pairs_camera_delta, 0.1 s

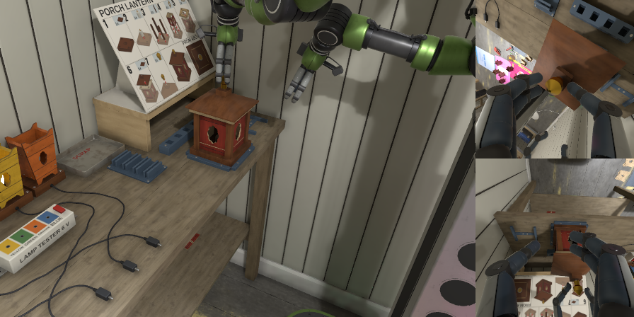R 158 -187 1129, -38 71 58, -30 50 -81, 46, tips 0 -32 146, 12 31 146, -12 31 147. L -38 -223 1117, -8 98 19, 5 -19 98, 38, tips 0 28 145, 12 -27 146, -12 -27 147. Base. Camera 668, 6 -83 -55

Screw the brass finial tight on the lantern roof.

R: position x=+0 y=+0 z=+0 grip=-1 thumb thumb_x=+0 thumb_y=+0 thumb_z=+0 index index_x=+0 index_y=+0 index_z=+0 middle middle_x=+0 middle_y=+0 middle_z=+0 | L: position x=+0 y=+0 z=+0 rotation rx=+0.0 ry=+0.1 rz=+0.2 grip=-5 thumb thumb_x=+0 thumb_y=-3 thumb_z=+0 index index_x=+0 index_y=+4 index_z=+0 middle middle_x=+0 middle_y=+4 middle_z=+0
